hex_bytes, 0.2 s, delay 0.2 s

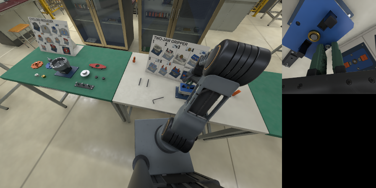R 364 562 431, 0 100 1, -65 -1 76, 14. Base. Camera 661, 0 86 51, 100 0 0

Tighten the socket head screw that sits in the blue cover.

80A8498027FC800253DA6800800800
